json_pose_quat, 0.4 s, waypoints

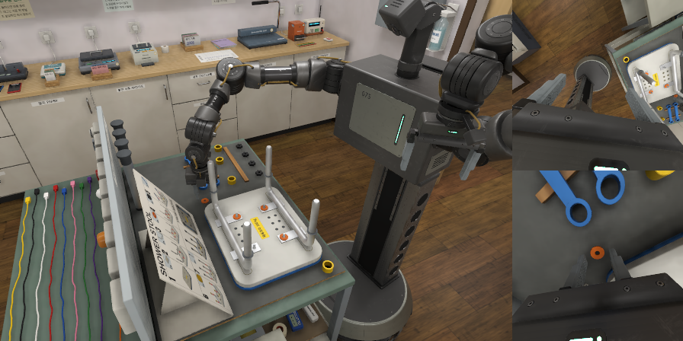R 597 -342 40, 0 0 -100, -88 48 0, 41. L 301 280 437, 0 0 -100, 64 -76 0, 110. Base. Camera 937 552 876, -43 -67 -61, -84 54 -1
{"right": {"position": [0.597, -0.342, 0.040], "rotation": [0.001, 0.509, -0.861, 0.000], "gripper": 0.041}, "left": {"position": [0.301, 0.280, 0.437], "rotation": [0.001, -0.939, -0.343, 0.001], "gripper": 0.110}, "base": [0.000, 0.000, 0.000]}

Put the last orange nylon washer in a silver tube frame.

{"right": {"position": [0.598, -0.341, 0.022], "rotation": [-0.002, 0.508, -0.861, 0.000]}, "left": {"position": [0.302, 0.280, 0.437]}}
